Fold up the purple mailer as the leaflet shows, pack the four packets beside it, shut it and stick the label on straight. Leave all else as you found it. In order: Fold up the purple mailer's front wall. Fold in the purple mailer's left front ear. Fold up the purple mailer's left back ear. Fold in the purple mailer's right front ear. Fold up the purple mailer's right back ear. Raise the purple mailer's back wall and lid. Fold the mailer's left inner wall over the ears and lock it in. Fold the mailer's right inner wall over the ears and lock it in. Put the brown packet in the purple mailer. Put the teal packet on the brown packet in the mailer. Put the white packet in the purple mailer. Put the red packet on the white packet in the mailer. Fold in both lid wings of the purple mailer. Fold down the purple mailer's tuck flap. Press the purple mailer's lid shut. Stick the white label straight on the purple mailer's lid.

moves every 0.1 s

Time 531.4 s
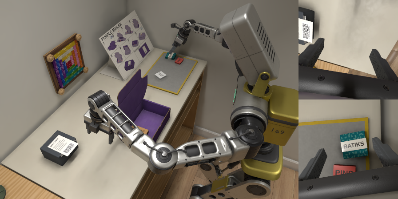C544 R533736613455588513529501596090e607683554 L446707406487599506590514458090e506673358

hold
R500500500
R500507502500501500494
R500523505500502500500
R500535505500503500500
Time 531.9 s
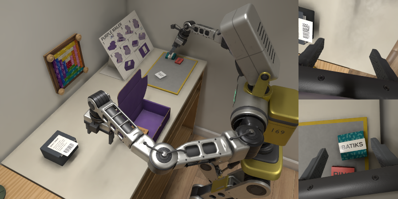C544 R533740615455588514530500595084e606685554 L446707405487599506590514458090e506673358

R500533504
R500523502500501500478
R500511500
R500505500500500499497
hold
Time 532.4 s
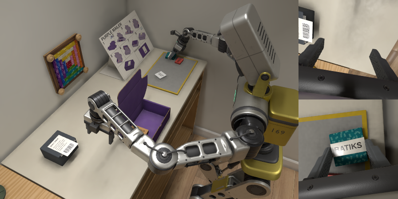C544 R533749616455588515532500595063e602689552 L446707405487599506590514458090e506673358

hold
R500485499
R500467496e514480505
R497462485e523479505
R495471470500501500500
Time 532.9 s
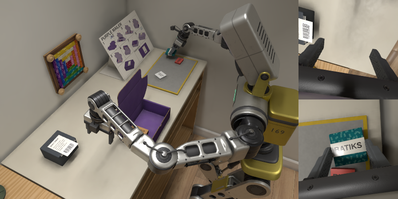C544 R532739613456588515532500595063e608683554 L446707405488599506590514458090e506673358

R493484457
R491492447500501500500
R490495441500502500500
R489496439
R489496439499501500500
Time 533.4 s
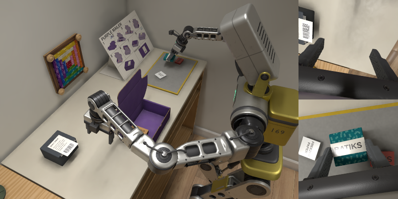C544 R527733585456588517535499594063e621680555 L446707406488599506590514458090e506673358

R489496439499502500500
R489496439
R489496439499501500500
R489496439499502500500
R489497439e477501500
